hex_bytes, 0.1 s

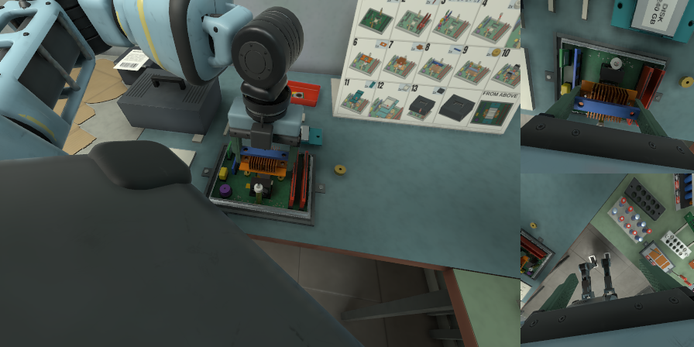R 306 83 -28, 0 100 0, 73 0 -69, 110. L 8 330 275, -1 100 0, 98 1 -19, 91. Base. Head 43 54. Camera 399, 0 81 59, 100 0 0

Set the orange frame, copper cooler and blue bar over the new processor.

80080080080080080000080080080080080080039D800800800800800
